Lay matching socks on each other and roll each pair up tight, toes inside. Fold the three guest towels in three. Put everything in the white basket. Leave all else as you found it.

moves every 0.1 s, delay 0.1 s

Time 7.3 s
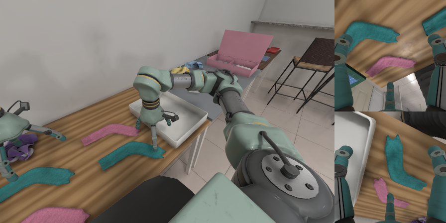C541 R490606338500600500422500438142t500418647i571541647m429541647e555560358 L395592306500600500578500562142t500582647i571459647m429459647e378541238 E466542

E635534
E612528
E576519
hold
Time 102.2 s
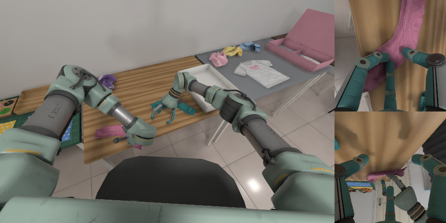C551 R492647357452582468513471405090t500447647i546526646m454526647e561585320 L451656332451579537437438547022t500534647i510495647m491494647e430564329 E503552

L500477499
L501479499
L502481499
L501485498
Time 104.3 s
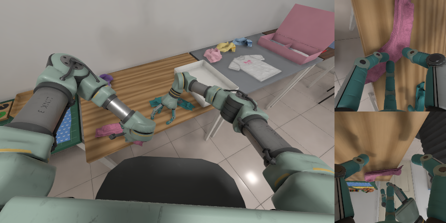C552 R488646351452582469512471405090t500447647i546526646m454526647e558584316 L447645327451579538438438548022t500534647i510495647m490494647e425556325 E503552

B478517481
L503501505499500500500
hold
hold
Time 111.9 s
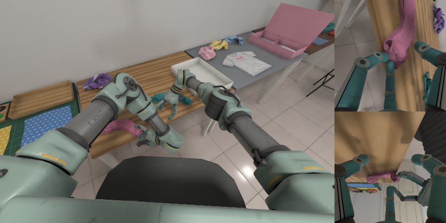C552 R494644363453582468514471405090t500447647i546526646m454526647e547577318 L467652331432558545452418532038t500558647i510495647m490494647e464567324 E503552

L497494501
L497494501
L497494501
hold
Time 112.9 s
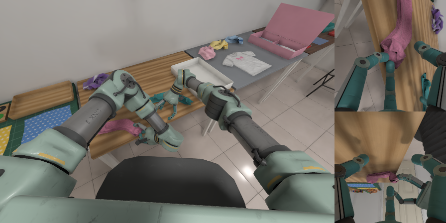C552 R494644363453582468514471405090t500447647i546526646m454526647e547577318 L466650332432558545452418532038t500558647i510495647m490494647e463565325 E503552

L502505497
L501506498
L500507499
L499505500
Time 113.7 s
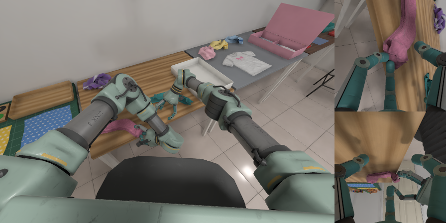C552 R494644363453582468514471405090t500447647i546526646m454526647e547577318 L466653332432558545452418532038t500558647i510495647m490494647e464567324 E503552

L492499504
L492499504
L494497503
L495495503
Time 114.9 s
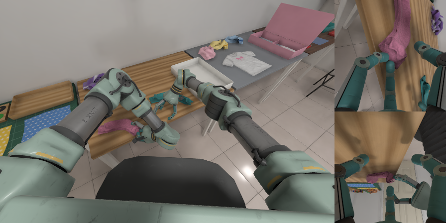C552 R494644363453582468514471405090t500447647i546526646m454526647e547577318 L463650334432558545452418532038t500558647i510495647m490494647e460564325 E503552

hold
hold
L500499499
hold
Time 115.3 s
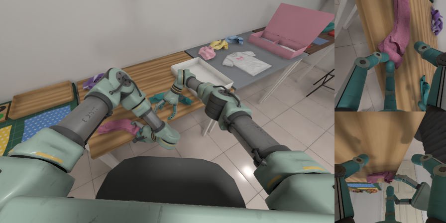C552 R494644363453582468514471405090t500447647i546526646m454526647e547577318 L463650334432558545452418532038t500558647i510495647m490494647e460563325 E503552

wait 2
L499497499
L499495500
L498493500
L498493501
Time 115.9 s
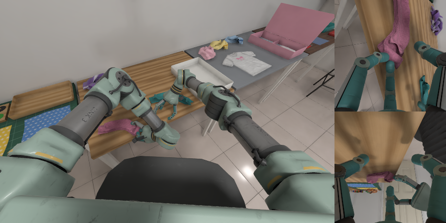C552 R494644363453582468514471405090t500447647i546526646m454526647e547577318 L463649334432558545452418532038t500558647i510495647m490494647e460563325 E503552

L497493501
L497494501
L497494501
L497494501
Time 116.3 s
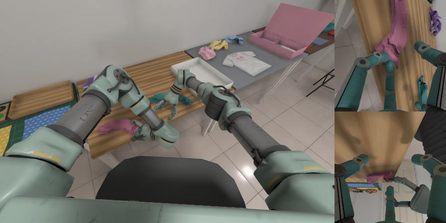C552 R494644363453582468514471405090t500447647i546526646m454526647e547577318 L462647335432558545452418532038t500558647i510495647m490494647e459562326 E503552

L497495501
hold
hold
hold
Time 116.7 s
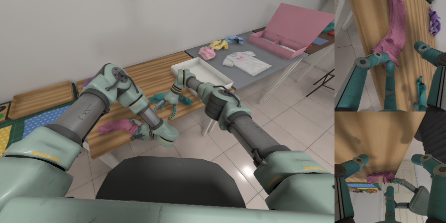C552 R494644363453582468514471405090t500447647i546526646m454526647e547577318 L461646335432558545452418532038t500558647i510495647m490494647e458560326 E503552

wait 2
L503499497
L505499495
L508500494
L508500494
L508501494
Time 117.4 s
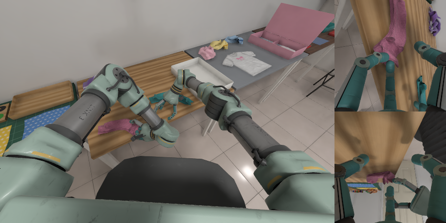C552 R494644363453582468514471405090t500447647i546526646m454526647e547577318 L462646334432558545452418532038t500558647i510495647m490494647e459561326 E503552

L508501493
L508502493
L507503494
L507504494
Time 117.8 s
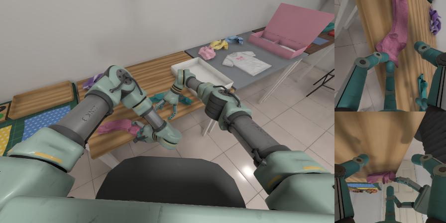C552 R494644363453582468514471405090t500447647i546526646m454526647e547577318 L465647333432558545452418532038t500558647i510495647m490494647e461562325 E503552

L507504494
hold
L503501497
hold
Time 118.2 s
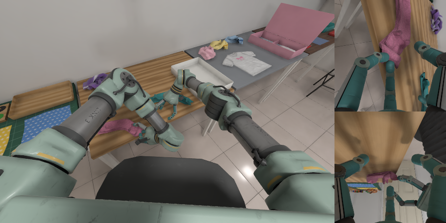C552 R494644363453582468514471405090t500447647i546526646m454526647e547577318 L467649331432558545452418532038t500558647i510495647m490494647e464563325 E503552

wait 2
L498498500
L497497501501499500500
L495496502501498500500
L493496503501497501500
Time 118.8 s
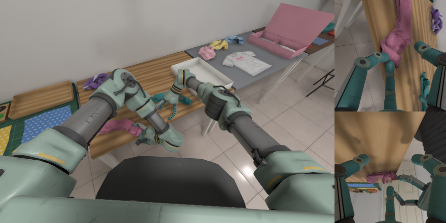C552 R494644363453582468514471405090t500447647i546526646m454526647e547577318 L467649331432558545452418532038t500558647i510495647m490494647e464564325 E503552

L492495504500497501500
L491495505500497500500
L491494505500498500500
L490494505
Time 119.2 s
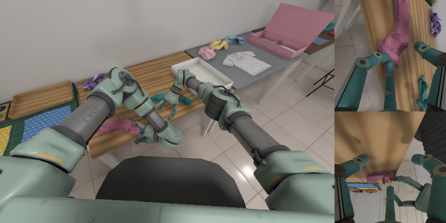C552 R494644363453582468514471405090t500447647i546526646m454526647e547577318 L464648333430557543451418530038t500558647i510495647m490494647e462563325 E503552

L490495505
L489496505
L490497505
L489497506
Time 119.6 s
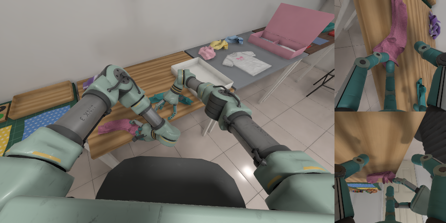C552 R493644363453582468514471405090t500447647i546526646m454526647e547577318 L461647334430557542451418529038t500558647i510495647m490494647e459561326 E503552

L489498506
L489498506
L490499505
L490499505
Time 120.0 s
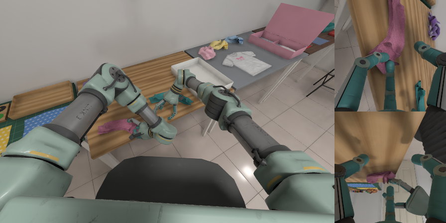C552 R494644363453582468514471405090t500447647i546526646m454526647e547577318 L458646336430557542451418529038t500558647i510495647m490494647e456560326 E503552

L490500505
L490501505
L490503505
L490504505
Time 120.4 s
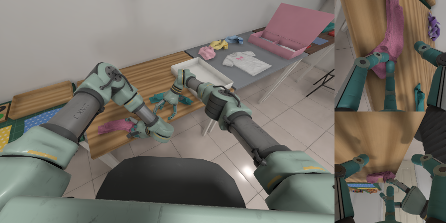C552 R494644363453582468514471405090t500447647i546526646m454526647e547577318 L455647338430557542451418529038t500558647i510495647m490494647e453560326 E503552

L492505504
L494506503
L496506502
L497505501
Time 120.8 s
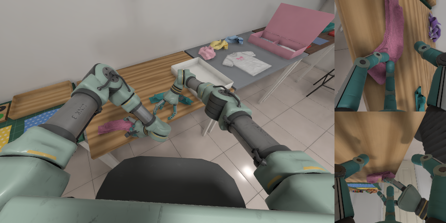C552 R494644363453582468514471405090t500447647i546526646m454526647e547577318 L452648340430557542451418529038t500558647i510495647m490494647e450561326 E503552

hold
L499501499
hold
hold
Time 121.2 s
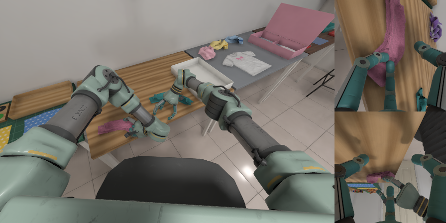C552 R494644363453582468514471405090t500447647i546526646m454526647e547577318 L451650341430557542451418529038t500558647i510495647m490494647e450562326 E503552

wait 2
L500499499
L500501499
L500502499
L500503499500499500500
L501503499
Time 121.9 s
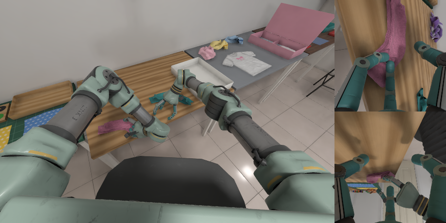C552 R494644363453582468514471405090t500447647i546526646m454526647e547577318 L451651340429557542451418529038t500558647i510495647m490494647e450563326 E503552

L501503499
L501503499
L500503499
L500503499
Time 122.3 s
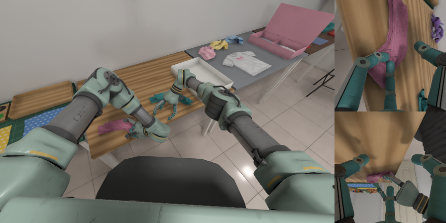C552 R494644363453582468514471405090t500447647i546526646m454526647e547577318 L451652340429557541451418529038t500558647i510495647m490495647e450564326 E503552

hold
hold
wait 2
L500496499
L500492499
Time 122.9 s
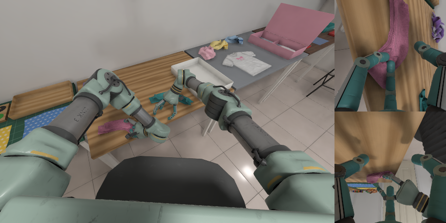C552 R494644363453582468514471405090t500447647i546526646m454526647e547577318 L451653340429557542451418529037t500558647i510495647m490496646e450565326 E503552

L499487500
L499483500499500499500
L500481500498500496500
L501481498495500492500
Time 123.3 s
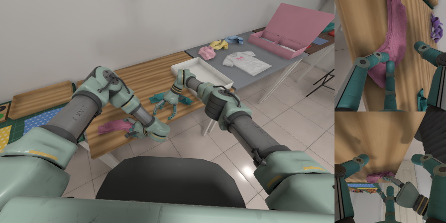C552 R494644363453582468514471405090t500447647i546526646m454526647e547577318 L451650340429557542451418529038t500558647i510495647m491495647e449562326 E503552

L502482497493500488500
L504483496490500484500
L506485495489500482500
L508487495489500481500
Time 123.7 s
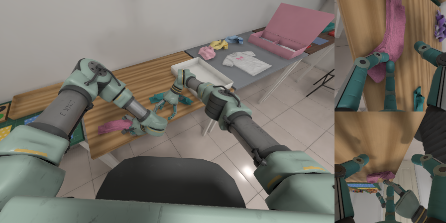C552 R494644363453582468514471405090t500447647i546526646m454526647e547577318 L452645340436567538442426534038t500558647i510495647m490494647e441556327 E503552

L508491494489500481500
L508494495489500481500
L507496495488500480500
L507497495488500480500
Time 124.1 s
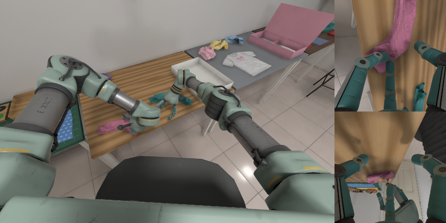C552 R494644363453582468514471405090t500447647i546526646m454526647e547577318 L455643338451583529429444542038t500558647i510495647m490494647e427553325 E503552

L507498495488500480500
L508499495488500480500
L508500494488500481500
L508500495489500481500
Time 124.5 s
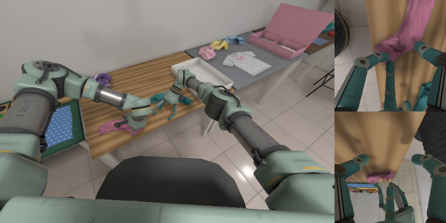C552 R494644363453582468514471405090t500447647i546526646m454526647e547577318 L458643337470594517419466548038t500558647i510495647m490494647e414555320 E503552

L508501495490500482500
L507502495491500483500
L506502496492500485500
L505502496493500488500
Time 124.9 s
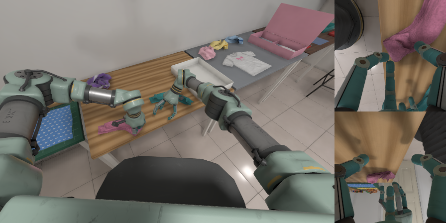C552 R494644363453582468514471405090t500447647i546526646m454526647e547577318 L461644335489599506415488550038t500558647i510495647m490494647e404558315 E503552

hold
hold
hold
hold
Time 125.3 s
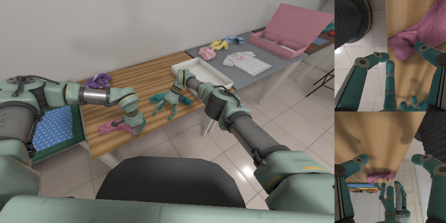C552 R494644363453582468514471405090t500447647i546526646m454526647e548577318 L462645334500600500414500551038t500558647i510495647m490494647e400561312 E503552

hold
Lt500501501i502499500m498499500
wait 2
Lt500502501
hold
Lt500503501
Lt500503500
Lt500504500
Lt500504500
hold
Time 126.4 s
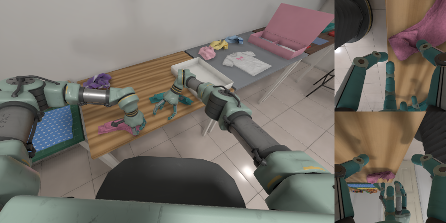C552 R494644363453582468514471405090t500447647i546526646m454526647e548577318 L462645334500600500414500551044t500564648i512494647m489493647e400561312 E503552

Lt500503500
Lt500503500
Lt500503500
Lt500503500
L501499499t500503500
L501500499t500503500
L502502499501500501500t500503500
L502504499501500502500t500503500
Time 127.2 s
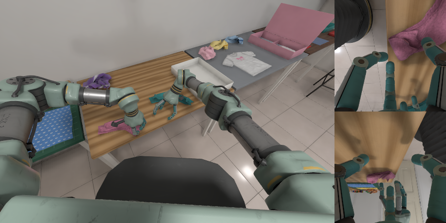C552 R494644363453582468514471405090t500447647i546526646m454526647e548577318 L462645334500600500414500551050t500572648i512494647m489493647e400561312 E503552

L503506499502500504500t500504500
L503507499503500505500t500504499
L503509499503500505500t500505499
L503509499503500505500t500505499
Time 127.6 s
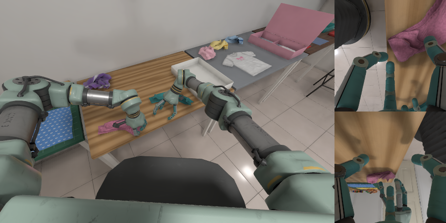C552 R494644363453582468514471405090t500447647i546526646m454526647e548577318 L463647334496600502414496551053t500576648i512494647m489493647e402562313 E503552

L502510499503500504500
L502510499503500504500t500504499
L501510498502500504500t500505499
L501509498502500503500t500505498
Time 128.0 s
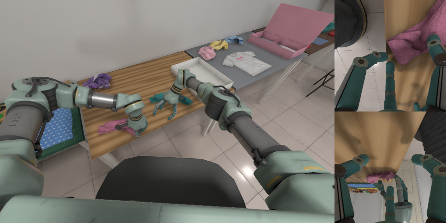C552 R494644363453582468514471405090t500447647i546526646m454526647e547577318 L463650334492600505414490551056t500582647i512494647m489493647e405564315 E503552

L501508498502500503500t500505498
L501506499t500505498
L501505499501500502500t500504498
hold
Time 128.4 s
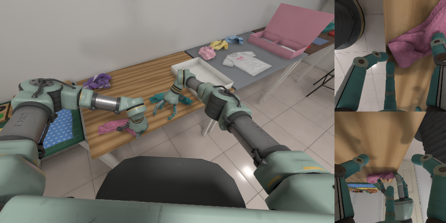C552 R494644363453582468514471405090t500447647i546526646m454526647e547577318 L463653334489599507415487550061t500589644i512494647m489493647e407565315 E503552

hold
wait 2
Lt500496501
Lt500493503
Lt500493503
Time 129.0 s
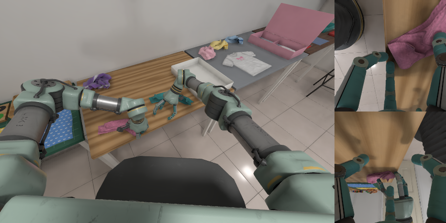C552 R494644363453582468514471405090t500447647i546526646m454526647e547577318 L463654334488599507415486550061t500589644i512494647m489493647e408566316 E503552

Lt500492503
hold
Lt500495501
Lt500496501
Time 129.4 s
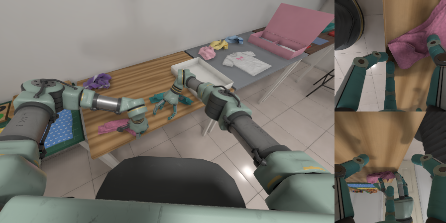C552 R494644363453582468514471405090t500447647i546526646m454526647e547577318 L463654334488599507415486550055t500580647i512494647m489493647e408566316 E503552

Lt500496501
Lt500495501
Lt500496500
Lt500496500
Lt500496500
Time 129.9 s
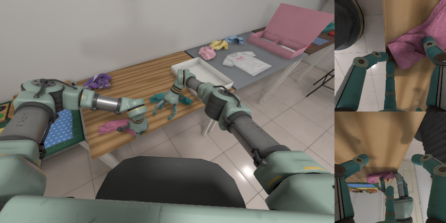C552 R494644363453582468514471405090t500447647i546526646m454526647e547577318 L463654334488599507415486550051t500573649i512494647m489493647e408566316 E503552

Lt500495500
Lt500495500
Lt500495500
Lt500494500
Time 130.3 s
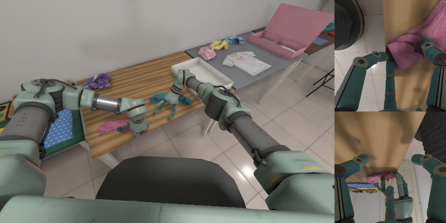C552 R494644363453582468514471405090t500447647i546526646m454526647e547577318 L463654334488599507415486550047t500567649i512494647m489493647e408566316 E503552

Lt500494500
L500499499501500501500t500495499e503498502
Lt500495499e503498502
Lt500495499
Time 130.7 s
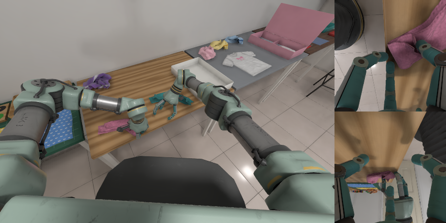C552 R494644363453582468514471405090t500447647i546526646m454526647e547577318 L463654334488599507415486550042t500561648i512494647m489493647e408566316 E503552

L500498499501500501500t500494499
Lt500495499
L499498500501500501500
hold
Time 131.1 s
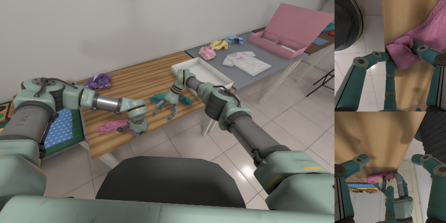C552 R494644363453582468514471405090t500447647i546526646m454526647e548577318 L462654335487599508415485550038t500554647i512494647m489493647e408565316 E503552

L499499500501500502500
hold
hold
L500498499
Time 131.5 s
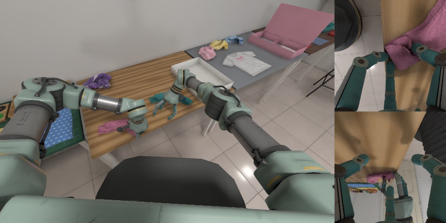C552 R494644363453582468514471405090t500447647i546526646m454526647e548577318 L462654335486599509415483550037t500553647i512494647m489493647e409565316 E503552

hold
L500498499
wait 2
Lt500489500
hold
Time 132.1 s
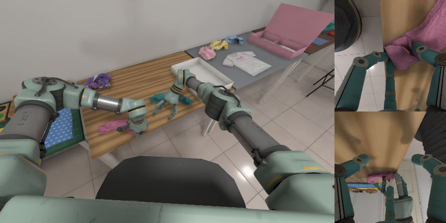C552 R494644363453582468514471405090t500447647i546526646m454526647e548577318 L462654335485599509415483550037t500553647i512494647m489493647e409565317 E503552

Lt500490500
hold
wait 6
L501497500499500498500
L500496500498500496500
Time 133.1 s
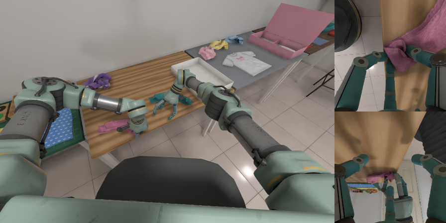C552 R494644363453582468514471405090t500447647i546526646m454526647e548577318 L462654335485599509415483550029t500541647i512494647m489493647e409565317 E503552

L499494501496500493500
L498493500494500491500
L498492501493500488500
L498491501492500486500
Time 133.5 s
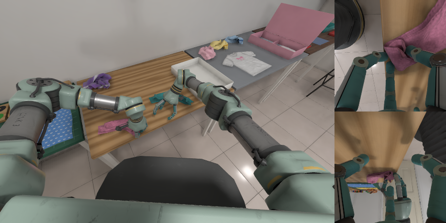C552 R494644363453582468514471405090t500447647i546526646m454526647e547577318 L462653335491599505414489550029t500541647i512494647m489493647e405565315 E503552

L498491502492500485500
L498491502491500485500
L498492502491500485500
L498492502491500485500
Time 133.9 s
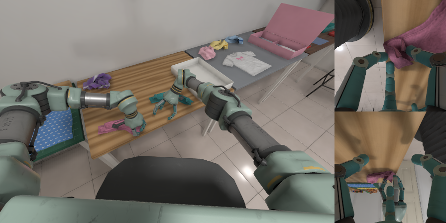C552 R494644363453582468514471405090t500447647i546526646m454526647e548577318 L461651336506600497414507551029t500541647i512494647m489493647e399565310 E503552

L497493501491500485500
L496493501491500485500
L496493501491500485500
L496494501491500485500
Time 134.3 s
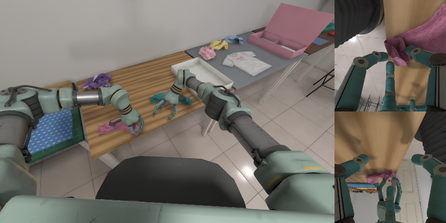C552 R494644363453582468514471405090t500447647i546526646m454526647e548577318 L461649336522597487417525549029t500541647i512494647m489493647e393567306 E503552

L496494502491500485500
L496494502491500485500
L495494502491500485500
L495494502491500485500
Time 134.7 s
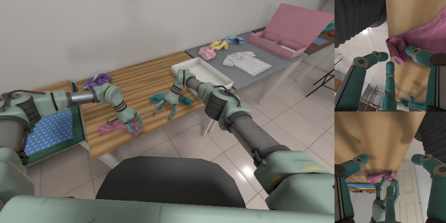C552 R494644363453582468514471405090t500447647i546526646m454526647e548577318 L460647337537590478422543546029t500541647i512494647m489493647e391569303 E503552

L495494502492500485500
L495494503492500485500
L495495503491499485500
L495495503491500485500
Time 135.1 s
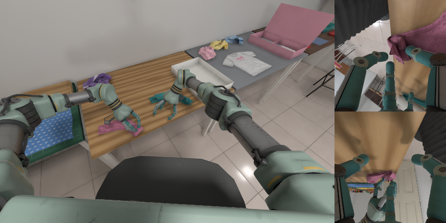C552 R494644363453582468514471405090t500447647i546526646m454526647e548577318 L458645337551581470431559541029t500541647i512494647m489493647e390572301 E503552

L496496502491500486500
L496496502492500487500
L496496501494500489500
L497497501495500491500
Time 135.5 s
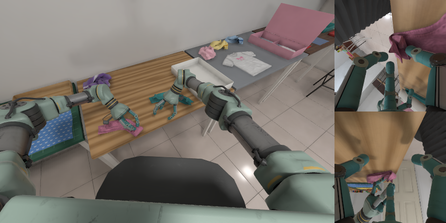C552 R494644363453582468514471405090t500447647i546526646m454526647e548577318 L457644338562569463441573535029t500541647i512494647m489493647e391576301 E503552

hold
hold
L500498499
hold
